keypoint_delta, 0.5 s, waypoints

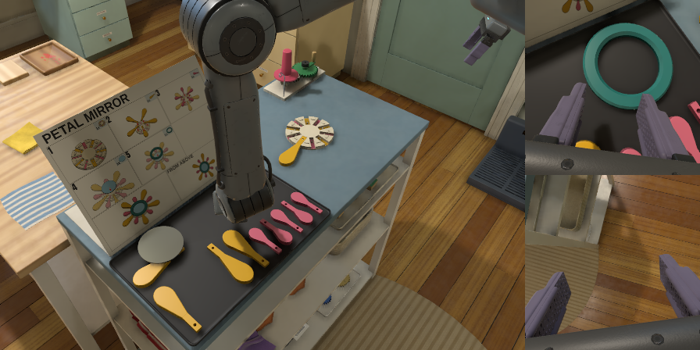R 641 677 1213, -36 93 8, 30 3 95, 94. L -58 748 658, -9 77 63, 99 -1 15, 54. Base. Camera 813, 0 71 71, 100 0 0

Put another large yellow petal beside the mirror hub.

R500500500 L436503342403498503437497429 B500500500
